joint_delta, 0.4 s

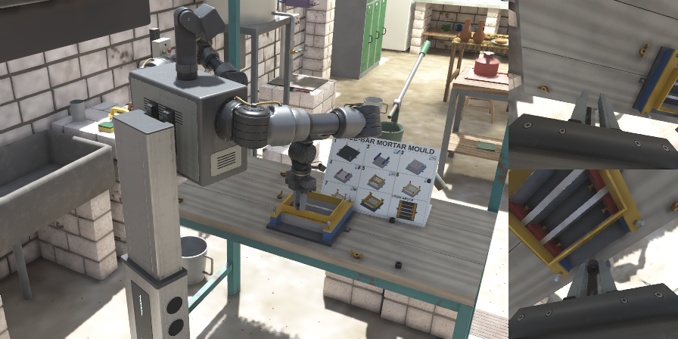R joints 85 22 -113 118 -69 -16 8, 402 -157 986, 0 0 -100, -7 -100 0, 21. L joints 100 28 -115 129 -69 -6 26, 399 199 1073, 0 0 -100, 31 -95 0, 20. Torso joints 915. Base. Camera -877 -1258 1933, 62 65 -43, 73 -69 1

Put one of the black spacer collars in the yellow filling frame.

R477361506453489498598479 L499498500499500499501500 B500500500
